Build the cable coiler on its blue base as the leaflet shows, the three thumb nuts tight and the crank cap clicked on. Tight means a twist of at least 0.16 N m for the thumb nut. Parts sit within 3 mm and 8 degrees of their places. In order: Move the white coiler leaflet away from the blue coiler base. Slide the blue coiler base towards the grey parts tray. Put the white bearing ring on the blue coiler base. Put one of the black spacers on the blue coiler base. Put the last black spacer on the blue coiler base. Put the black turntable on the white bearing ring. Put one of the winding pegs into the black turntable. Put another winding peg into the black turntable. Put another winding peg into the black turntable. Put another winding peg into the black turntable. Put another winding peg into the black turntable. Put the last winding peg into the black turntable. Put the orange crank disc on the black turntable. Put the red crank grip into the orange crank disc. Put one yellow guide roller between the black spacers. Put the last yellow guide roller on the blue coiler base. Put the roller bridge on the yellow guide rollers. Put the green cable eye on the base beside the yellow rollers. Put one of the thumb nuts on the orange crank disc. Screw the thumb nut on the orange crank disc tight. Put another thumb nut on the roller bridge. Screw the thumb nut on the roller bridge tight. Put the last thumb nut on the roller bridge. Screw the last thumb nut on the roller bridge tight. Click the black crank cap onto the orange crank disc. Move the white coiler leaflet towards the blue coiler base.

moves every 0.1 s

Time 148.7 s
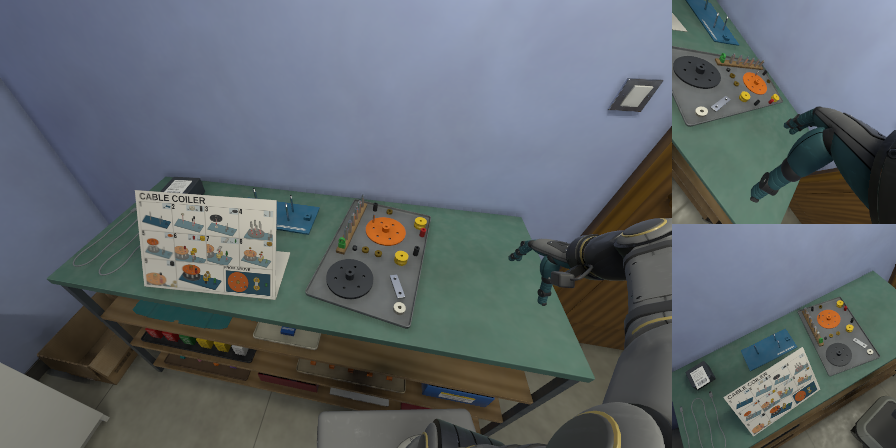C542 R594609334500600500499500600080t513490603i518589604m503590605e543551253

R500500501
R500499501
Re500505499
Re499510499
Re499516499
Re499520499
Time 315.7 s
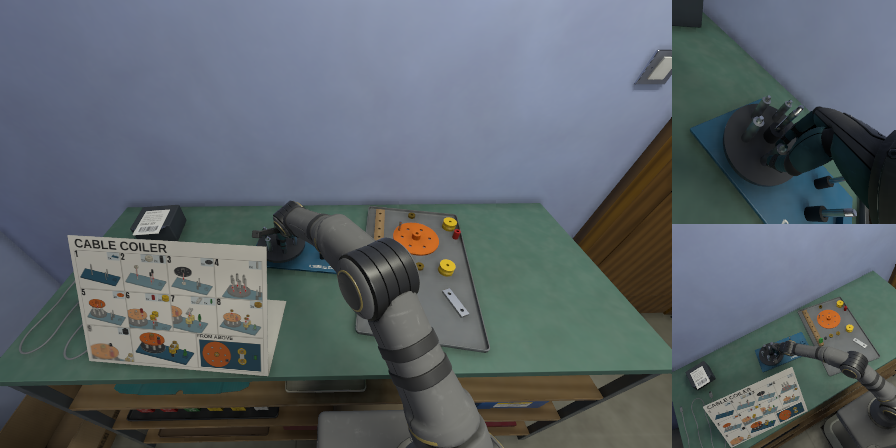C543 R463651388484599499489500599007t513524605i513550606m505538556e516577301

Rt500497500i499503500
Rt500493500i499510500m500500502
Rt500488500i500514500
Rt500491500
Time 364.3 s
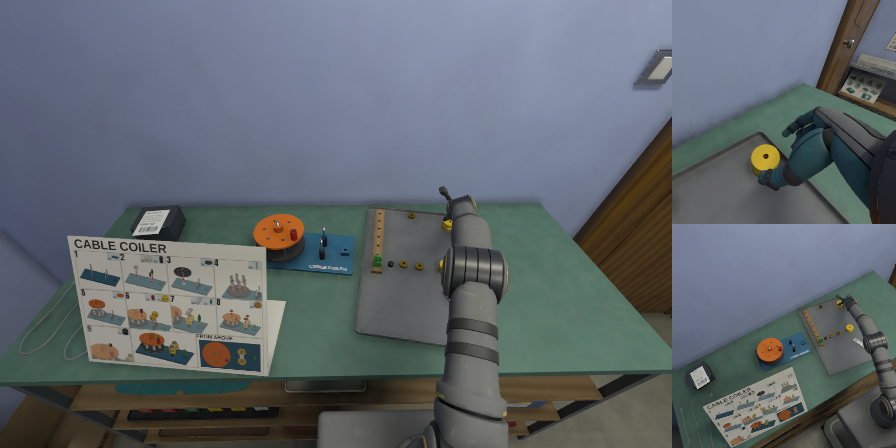C542 R599651432483583553595500530038t513505604i513574605m505537562e558590327

hold
hold
R500500500
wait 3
R500502501
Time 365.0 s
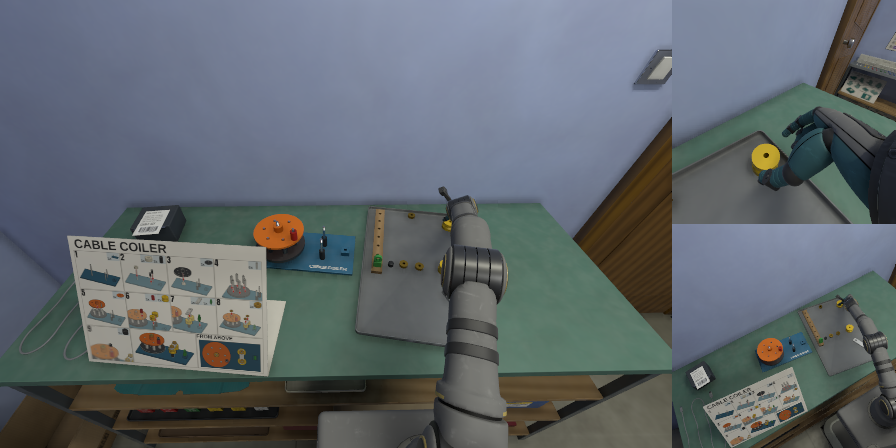C542 R599651432483583553595500530038t513505604i513574605m505537562e558590327

R500505503
R501510507
R501515510
R502519512
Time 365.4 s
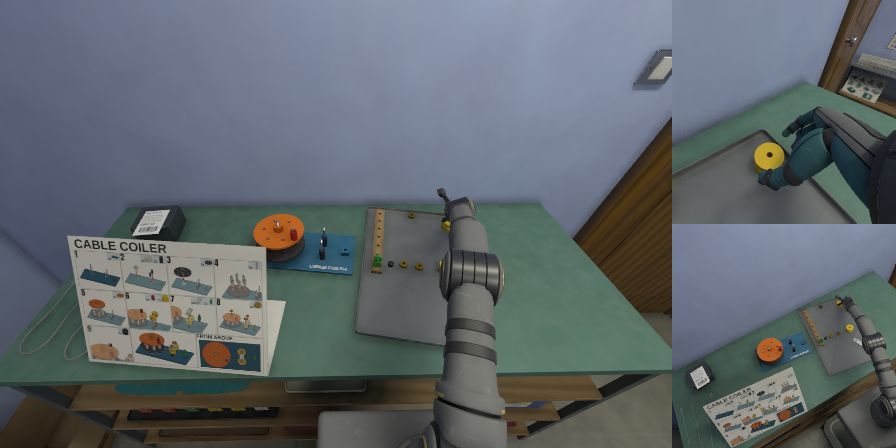C542 R599653434483583553595500530038t513505604i513574605m505537562e558593328

R502521511
R501518507
R501514504
hold
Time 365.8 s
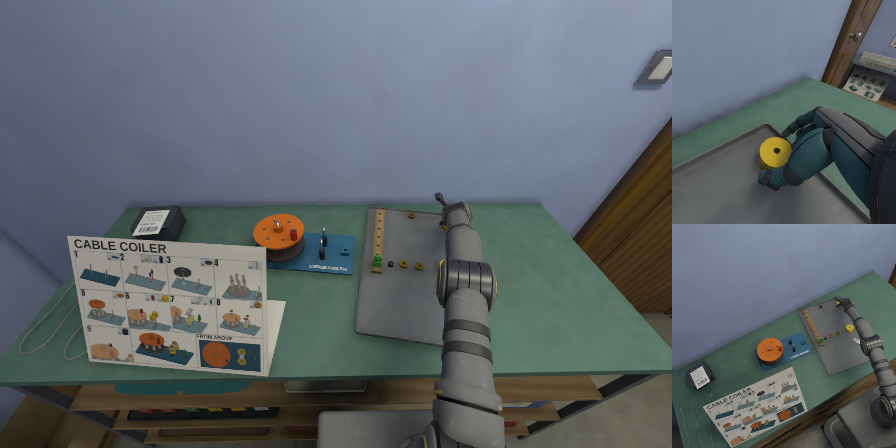C542 R599659436483583553595500530038t513505604i513574605m505537562e559601329

hold
hold
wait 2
Rt500506500i500495500
hold
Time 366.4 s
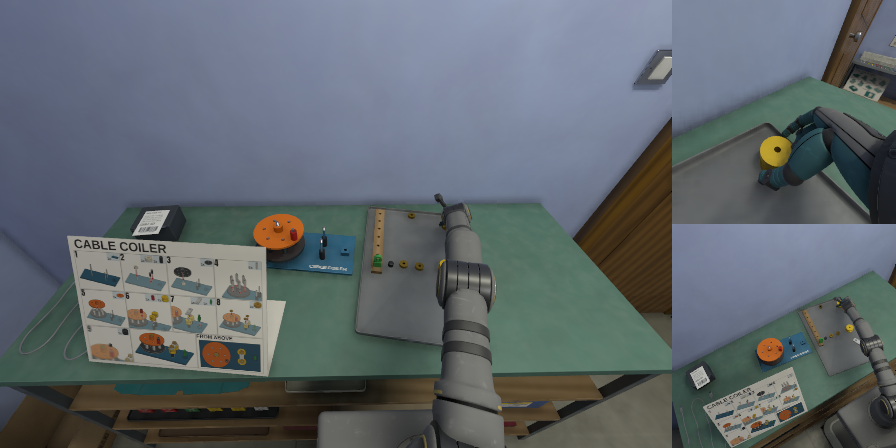C542 R599660437483583553595500530037t513505604i513573605m505537562e559602330

Rt500506500i500495500
Rt500505500i500495500
Rt500504500i500495500
Ri500495500
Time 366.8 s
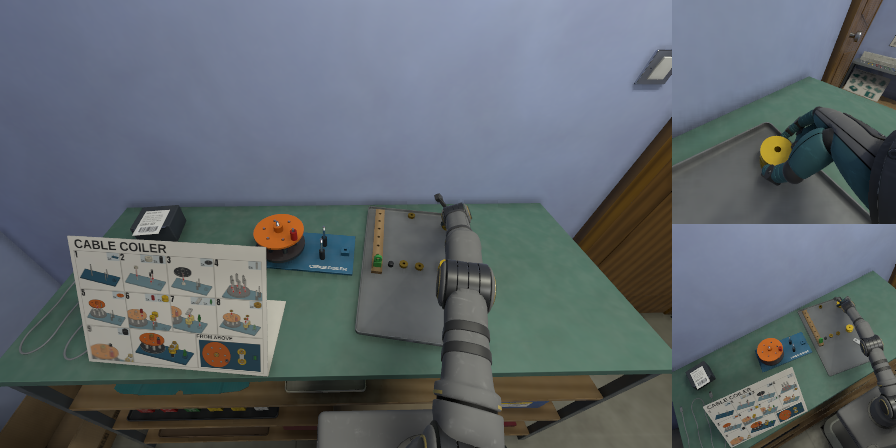C542 R599660437483583553595500530027t513512604i513566605m505537562e559602330

Rt500504500i500495500
Rt500502500i500498500
Rt500506499i500494499m500500499
Rt501510499i501490499m500500497
R500497500t501510499
R500492500t501512498i501489498m500500497
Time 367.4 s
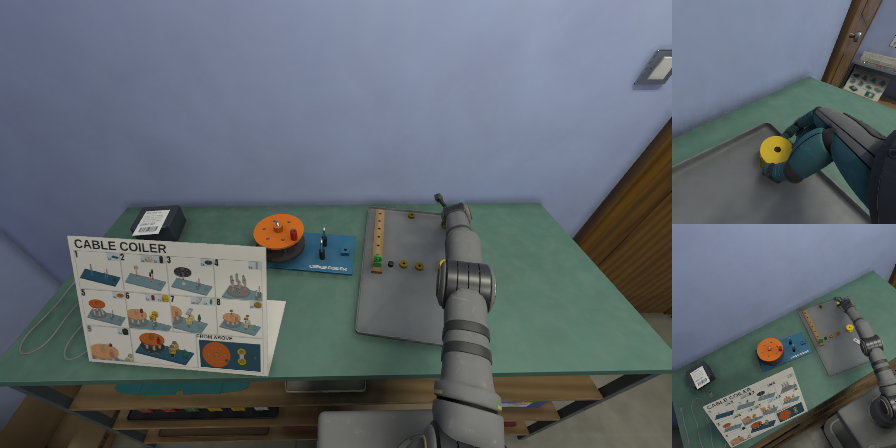C542 R599660437483583553595500530024t513514604i513564606m505537559e559602330

R495485500i501488498m500500497
R486477500500499500500
R471471500500498500500m500500497e487469496
R455470500500497500500
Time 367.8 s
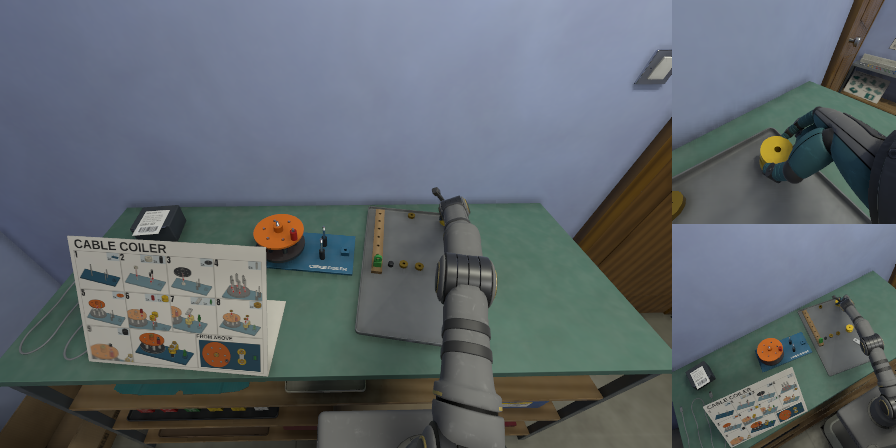C542 R594653437483583553595500531024t513514604i513564605m505537556e557597329

R443471499500497500500
R436474497500497500500m500500498
R434476495500497500500
R433478493500497500500
